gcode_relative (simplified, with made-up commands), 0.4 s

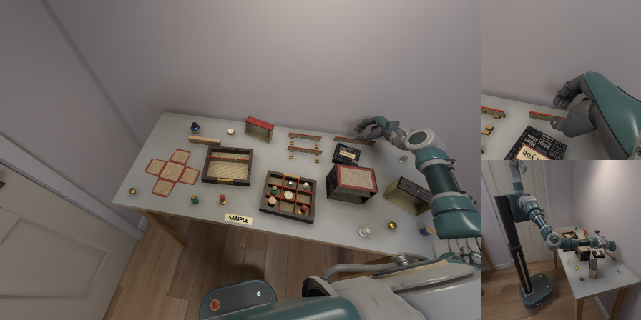R 538 -563 80, 40 35 -84, 84 -50 20, 19, tips 15 30 125, 24 64 126, 6 64 125, -10 40 66, -22 39 59. Base. Camera 122 -21 666, 55 -11 -83, -20 -98 0

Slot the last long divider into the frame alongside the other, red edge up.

G91 G1 X1.4 Y-31.0 Z-16.1 A-0.3 B-0.6 C-0.6 S19.5
